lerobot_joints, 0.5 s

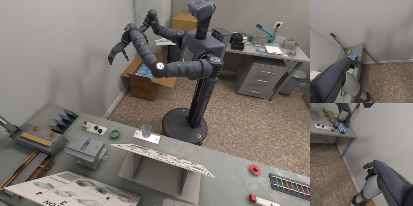R joints 70 72 -27 133 83 -105 51, 399 -301 315, 0 0 -100, 100 0 0, 72, tips 15 -12 123, 15 105 124, 6 44 75, -10 40 66, -22 39 59. L joints 91 -3 -61 72 45 -102 61, 599 -86 306, 0 0 -100, -100 0 0, 96, tips 15 12 123, 21 -106 124, 4 -106 125, -13 -107 122, -28 -104 102. Torso joints 665. Base. Camera 618 858 811, -20 -67 -72, -96 28 0
{"right_j1.pos": 70.0, "right_j2.pos": 71.9, "right_j3.pos": -27.5, "right_j4.pos": 132.9, "right_j5.pos": 83.2, "right_j6.pos": -105.3, "right_j7.pos": 51.3, "right_grip.pos": 75, "right_thumb_x.pos": 15.1, "right_thumb_y.pos": -12.3, "right_thumb_z.pos": 123.0, "right_index_x.pos": 14.9, "right_index_y.pos": 105.4, "right_index_z.pos": 123.6, "right_middle_x.pos": 6.1, "right_middle_y.pos": 43.8, "right_middle_z.pos": 74.7, "right_ring_x.pos": -10.4, "right_ring_y.pos": 40.3, "right_ring_z.pos": 65.7, "right_little_x.pos": -21.6, "right_little_y.pos": 39.3, "right_little_z.pos": 59.4, "left_j1.pos": 90.9, "left_j2.pos": -3.1, "left_j3.pos": -61.4, "left_j4.pos": 72.3, "left_j5.pos": 45.3, "left_j6.pos": -102.5, "left_j7.pos": 60.7, "left_grip.pos": 100, "left_thumb_x.pos": 15.0, "left_thumb_y.pos": 12.0, "left_thumb_z.pos": 123.1, "left_index_x.pos": 21.1, "left_index_y.pos": -105.6, "left_index_z.pos": 124.2, "left_middle_x.pos": 4.0, "left_middle_y.pos": -106.2, "left_middle_z.pos": 125.3, "left_ring_x.pos": -12.6, "left_ring_y.pos": -106.9, "left_ring_z.pos": 121.5, "left_little_x.pos": -28.2, "left_little_y.pos": -104.4, "left_little_z.pos": 102.2, "t1.pos": 664.9, "forward.pos": 0.0, "left.pos": 0.0, "turn_left.pos": 0.0}

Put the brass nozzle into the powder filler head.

{"right_j1.pos": 70.0, "right_j2.pos": 71.9, "right_j3.pos": -27.5, "right_j4.pos": 132.8, "right_j5.pos": 83.2, "right_j6.pos": -105.3, "right_j7.pos": 51.2, "right_grip.pos": 75, "right_thumb_x.pos": 14.9, "right_thumb_y.pos": -12.0, "right_thumb_z.pos": 123.1, "right_index_x.pos": 14.8, "right_index_y.pos": 105.7, "right_index_z.pos": 124.2, "right_middle_x.pos": 6.4, "right_middle_y.pos": 43.2, "right_middle_z.pos": 75.4, "right_ring_x.pos": -10.4, "right_ring_y.pos": 40.4, "right_ring_z.pos": 65.7, "right_little_x.pos": -21.3, "right_little_y.pos": 39.4, "right_little_z.pos": 59.3, "left_j1.pos": 90.9, "left_j2.pos": -3.2, "left_j3.pos": -61.4, "left_j4.pos": 72.2, "left_j5.pos": 45.3, "left_j6.pos": -102.4, "left_j7.pos": 60.7, "left_grip.pos": 100, "left_thumb_x.pos": 15.0, "left_thumb_y.pos": 12.0, "left_thumb_z.pos": 123.1, "left_index_x.pos": 21.1, "left_index_y.pos": -105.6, "left_index_z.pos": 124.2, "left_middle_x.pos": 4.0, "left_middle_y.pos": -106.2, "left_middle_z.pos": 125.3, "left_ring_x.pos": -12.6, "left_ring_y.pos": -106.9, "left_ring_z.pos": 121.5, "left_little_x.pos": -28.2, "left_little_y.pos": -104.4, "left_little_z.pos": 102.2, "t1.pos": 665.0, "forward.pos": 127.2, "left.pos": 0.0, "turn_left.pos": 0.0}
